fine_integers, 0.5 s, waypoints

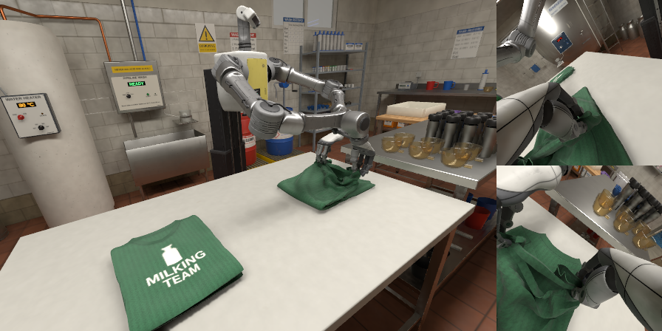R 644 -149 906, -10 -18 -98, 48 85 -20, 1, tips 18 44 133, 25 62 135, 6 62 135, -11 57 131. L 482 -56 906, -11 -19 -97, 48 85 -22, 1, tips 17 -44 134, 25 -61 136, 7 -61 136, -11 -55 132. Base. Camera 696 -1103 1308, -48 79 -37, 87 50 -7
64446,-14883,90600,-7828,-29763,3071,146,1757,4402,13299,2460,6170,13530,620,6167,13481,-1096,5680,13130,48198,-5623,90607,-7780,-29627,3319,101,1743,-4362,13373,2465,-6085,13569,687,-6081,13608,-1087,-5512,13173,0,0,0

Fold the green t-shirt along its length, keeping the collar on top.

64603,-14503,90262,-7836,-29790,3047,0,1861,5610,12820,2380,5266,13197,604,5712,13285,-1098,5722,13132,48379,-5367,90190,-7804,-29678,3393,0,1848,-5871,12842,2332,-5132,13134,591,-5518,13347,-1088,-5450,13149,17,9,-1
